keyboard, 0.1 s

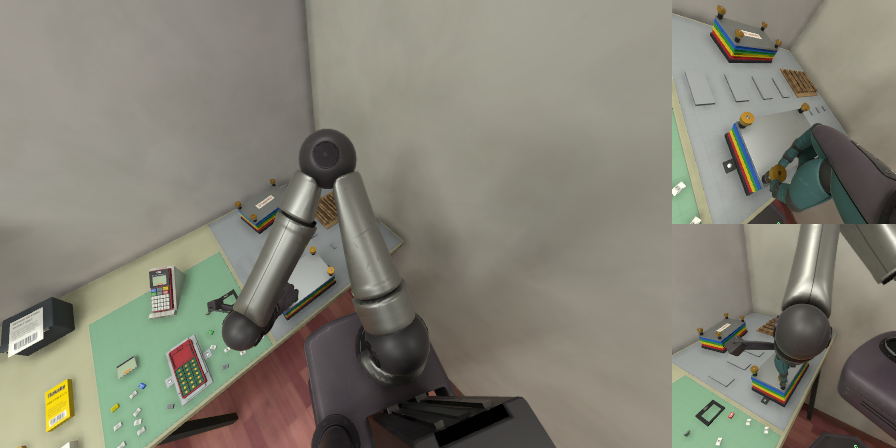R -158 666 214, 0 100 0, 27 0 96, 9, tips 15 30 124, 15 62 126, 6 45 63, -10 42 56, -22 42 50. Base. Camera 1640, 0 80 61, 100 0 0

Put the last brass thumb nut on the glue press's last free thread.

> a1 f2 x9
